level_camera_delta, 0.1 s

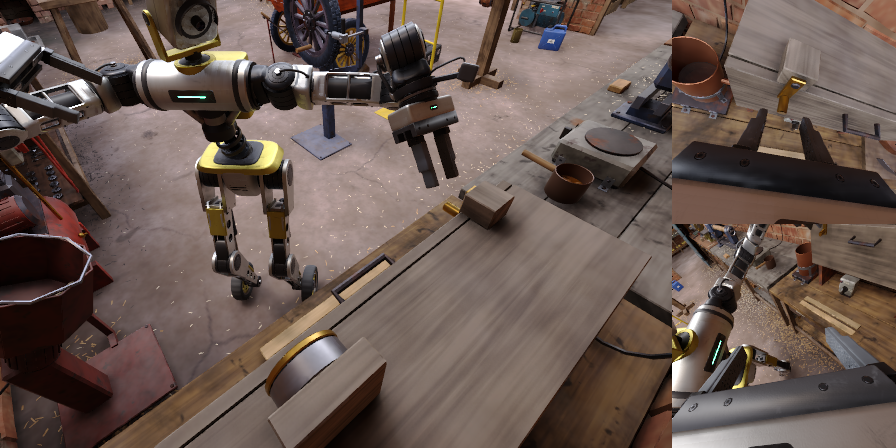R -446 240 540, 81 56 15, 12 10 -99, 110. L 164 342 421, 31 74 -59, -76 -17 -62, 46. Camera 1550, -2 73 68, 100 3 0

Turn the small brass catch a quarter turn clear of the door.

R500500500 L502505497
